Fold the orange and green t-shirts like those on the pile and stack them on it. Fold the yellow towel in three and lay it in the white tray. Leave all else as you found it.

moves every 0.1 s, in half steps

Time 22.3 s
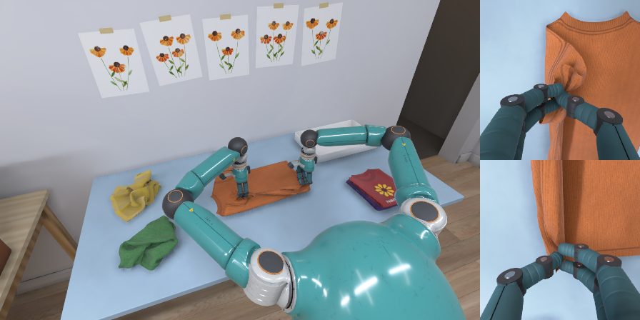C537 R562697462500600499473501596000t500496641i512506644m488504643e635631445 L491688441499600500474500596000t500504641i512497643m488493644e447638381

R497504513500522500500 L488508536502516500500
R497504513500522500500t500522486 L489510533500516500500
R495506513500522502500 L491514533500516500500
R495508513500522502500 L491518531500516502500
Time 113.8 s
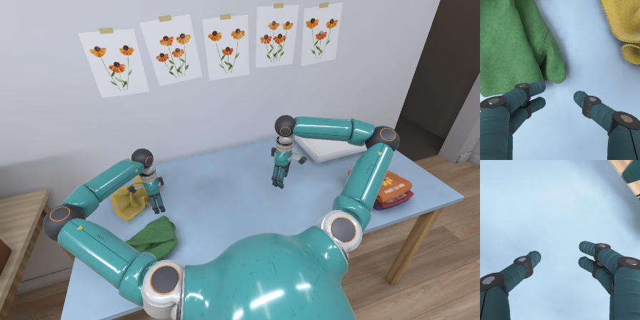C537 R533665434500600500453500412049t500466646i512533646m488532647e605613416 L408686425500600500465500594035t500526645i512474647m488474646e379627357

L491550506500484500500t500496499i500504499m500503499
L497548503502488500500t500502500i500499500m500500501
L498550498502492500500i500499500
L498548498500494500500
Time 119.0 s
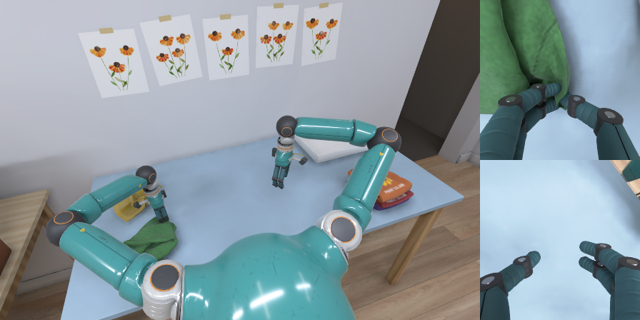C537 R533665434497600501454499411051t500465646i512534646m488533647e607613415 L408702425501600503454498589000t500506643i512494644m488494645e377632357

R502504491505498513500t500498500i500502500m500502500 L512434499512504497500
R502504491505498513500m500502500 L514428499512504497500
R505504493505496513500t500498500i500502500m500502500 L514428499512504497500
R503504493505496511500t500499500 L515430501512504499500
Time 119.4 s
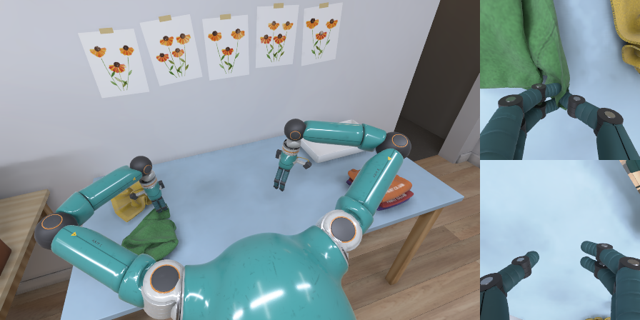C537 R533666432488599504456498410054t500464646i512535646m488535647e613616411 L410688425503599511457491590000t500506643i512494644m488494645e376628352

R503504493503498512500t500498500i500502500m500502500 L517430502510504500500
R503504493503498512500t500499500 L517432502510504498500
R503502493505498511500t500498500i500502500m500502500 L519432502510504498500e504476489
R501502494505498511500 L519432502510502498500e506474492
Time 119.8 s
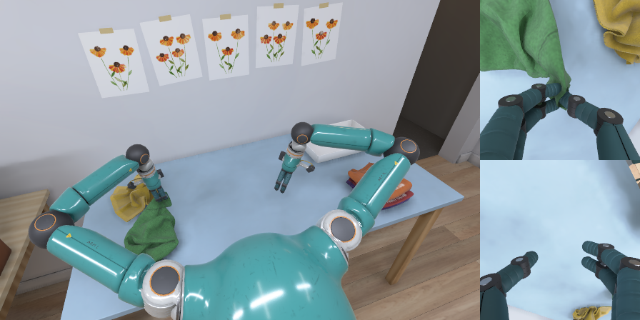C537 R534666430478597507458497409058t500462646i512537646m488537647e618618407 L415671426504598520459483590000t500506643i512494644m488494645e377623350

R501504494503498512500t500499500 L519438502510502498500
R502504498502498508500 L511462502
Re504512501
L500500500
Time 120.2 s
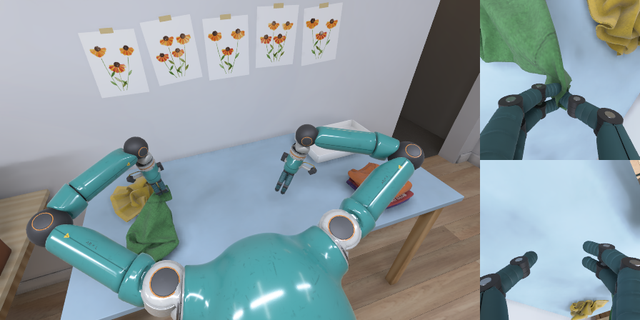C537 R534667430474596508459496409059t500461646i512538646m488537647e620621405 L417664426505597524460480589000t500506643i512494644m488494645e377620349

Re498514509
R500498500
Re498516509
hold
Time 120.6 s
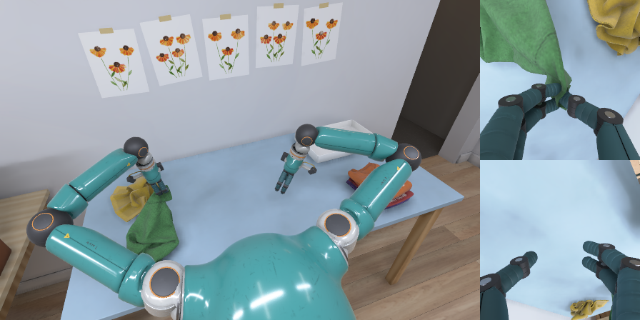C537 R534667430474596508459496409059t500461646i512538646m488537647e620624407 L417664426505597523460481589000t500506643i512494644m488494645e377620349

Re498518511
Re497520513
Re496518511
Re496520511
